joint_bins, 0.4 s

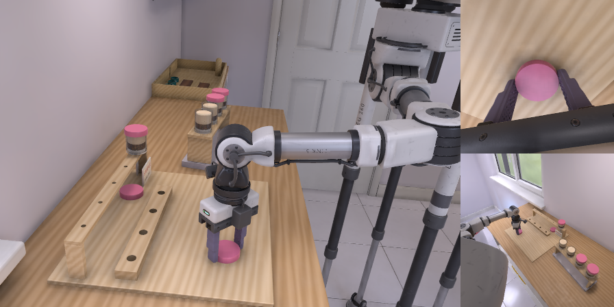R joints -54 89 96 89 91 84 46, 792 95 24, 0 0 -100, -99 -15 0, 57. Torso joints 677. Base. Camera 1143 601 515, -51 -75 -42, -84 53 7

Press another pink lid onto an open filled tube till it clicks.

129 139 119 138 119 137 118 104 128 128 128 128
